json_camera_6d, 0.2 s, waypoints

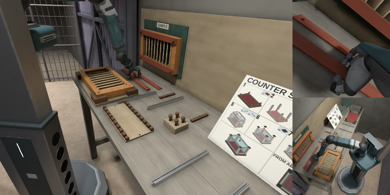R -91 -134 1244, -12 80 58, 86 -21 46, 16, tips 17 25 106, 17 67 108, 6 44 70. Base. Camera 482, 3 -87 -49
{"arm": {"position": [-0.091, -0.134, 1.244], "rotation": [-0.494, -0.558, 0.667, 0.861, -0.211, 0.462], "gripper": 0.016, "thumb": [0.017, 0.025, 0.106], "index": [0.017, 0.067, 0.108], "middle": [0.006, 0.044, 0.070]}, "base": [0.000, 0.000, 0.000]}

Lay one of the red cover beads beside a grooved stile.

{"arm": {"position": [-0.090, -0.194, 1.209], "rotation": [-0.493, -0.557, 0.669, 0.862, -0.211, 0.460], "gripper": 0.001, "thumb": [0.017, 0.027, 0.105], "index": [0.018, 0.062, 0.106], "middle": [0.006, 0.044, 0.066]}, "base": [0.000, 0.000, 0.000]}
